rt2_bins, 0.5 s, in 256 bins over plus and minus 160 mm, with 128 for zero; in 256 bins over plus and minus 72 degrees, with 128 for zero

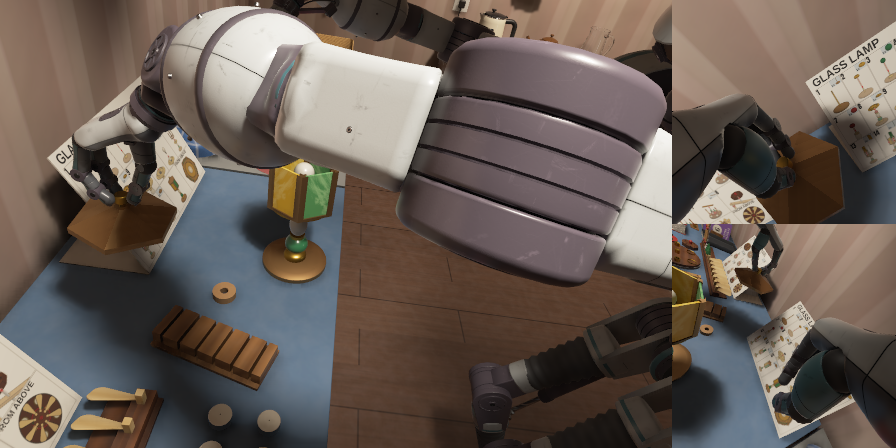R 801 -438 1069, 7 7 -100, 66 75 10, 3, tips 21 41 153, 24 75 155, 9 54 93. L 927 21 1044, 3 0 -100, -100 1 -3, 12, tips 22 -43 153, 33 -74 155, 9 -76 154. Base. Camera 618 588 1481, -4 -79 -61, -99 -6 14

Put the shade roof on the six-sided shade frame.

0 128 128 128 128 128 128 247 128 128 128 128 128 128 128 128 128 66 96 187 127 128 127 255 128 128 128 128 128 128 128 128 128 128 128 128
